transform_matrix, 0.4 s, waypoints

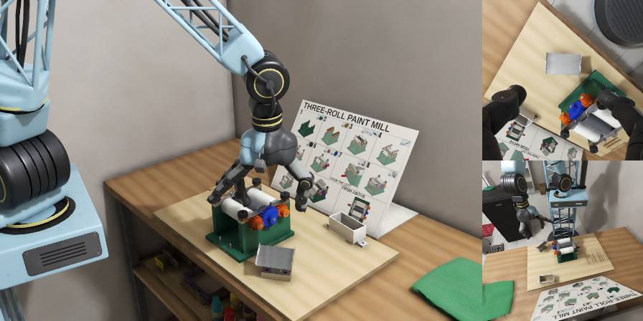R 517 -189 229, 7 8 -99, -73 68 0, 96, tips 0 -60 176, 30 124 157, 0 58 178, -30 125 157. Base. Camera 84 -971 720, 39 83 -41, 89 -45 -6
matrix: -0.677 -0.732 0.075 0.517 -0.728 0.681 0.075 -0.189 -0.106 -0.004 -0.994 0.229; gripper: 0.096; thumb: 0.000 -0.060 0.176; index: 0.030 0.124 0.157; middle: 0.000 0.058 0.178; ring: -0.030 0.125 0.157
base: 0.000 0.000 0.000

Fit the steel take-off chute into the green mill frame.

matrix: -0.677 -0.732 0.076 0.517 -0.728 0.682 0.075 -0.189 -0.106 -0.004 -0.994 0.131; thumb: 0.000 -0.061 0.176; index: 0.030 0.124 0.158; middle: 0.000 0.059 0.178; ring: -0.030 0.125 0.158
